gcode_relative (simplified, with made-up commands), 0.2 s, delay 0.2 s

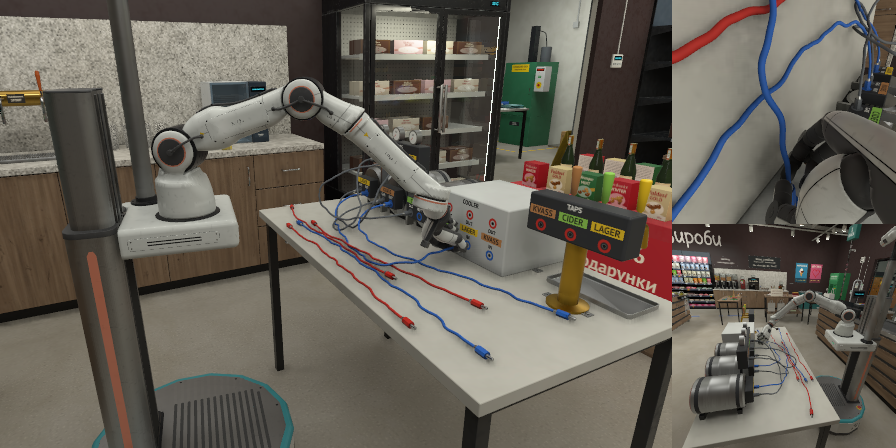R 847 -131 841, 80 -5 -60, -16 94 -29, 0, tips 29 61 150, 27 84 156, 9 61 102, -14 57 91, -30 55 82. Base. Camera 109 -1267 1362, 27 91 -32, 96 -29 -1

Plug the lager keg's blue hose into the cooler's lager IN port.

G91 G1 X1.9 Y1.7 Z0.3 A0.0 B-0.1 C-0.1 S0.0
M100 (thumb) 0.4 -1.1 0.5
M100 (middle) 0.0 -0.1 -2.0
M100 (ring) 0.1 1.0 -2.4
M100 (little) -0.3 0.5 -1.4
M100 (base) -0.3 -0.1 0.0
